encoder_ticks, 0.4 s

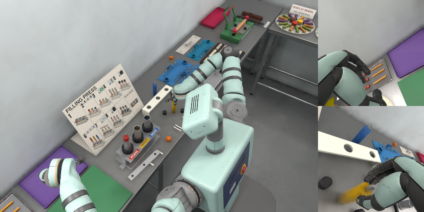R joints 121 85 -122 135 -151 93 -83, 450 -316 94, 0 -1 -100, 71 -70 0, 25, tips 13 20 105, 20 58 105, 6 59 105. L joints 52 122 -20 108 127 -83 61, 453 439 334, 0 0 -100, -97 -26 0, 21, tips 14 -16 90, 14 -62 92, 5 -37 63. Torso joints 179. Base. Camera -70 550 1181, 39 -54 -75, -81 -59 0
3419,3013,662,3584,330,3105,1106,25,13,20,105,20,58,105,6,59,105,2635,3438,1821,3278,3489,1100,2745,21,14,-16,90,14,-62,92,5,-37,63,179,0,0,2048

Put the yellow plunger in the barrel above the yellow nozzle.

3404,3005,661,3582,318,3098,1122,13,13,31,102,19,52,104,5,53,104,2635,3438,1821,3278,3489,1100,2745,21,14,-16,91,14,-62,92,5,-37,63,179,0,0,2048
